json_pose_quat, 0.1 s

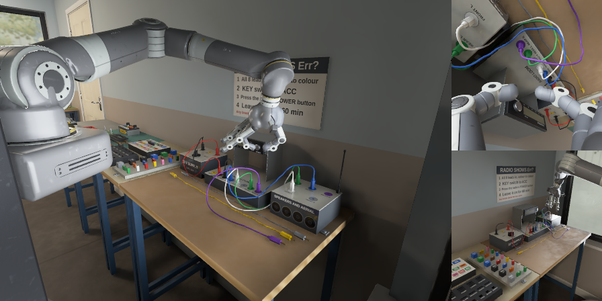R 550 -344 1077, 27 19 -94, -40 91 7, 24, tips 0 -25 158, 30 125 156, 0 23 160, -30 122 159. Base. Camera -263 -508 1323, 90 32 -29, 34 -94 1
{"arm": {"position": [0.550, -0.344, 1.077], "rotation": [0.154, -0.199, 0.965, 0.069], "gripper": 0.024, "thumb": [0.000, -0.025, 0.158], "index": [0.030, 0.125, 0.156], "middle": [0.000, 0.023, 0.160], "ring": [-0.030, 0.122, 0.159]}, "base": [0.000, 0.000, 0.000]}

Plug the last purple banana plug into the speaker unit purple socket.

{"arm": {"position": [0.551, -0.342, 1.077], "thumb": [0.000, -0.024, 0.158], "index": [0.030, 0.125, 0.157], "ring": [-0.030, 0.126, 0.156]}}
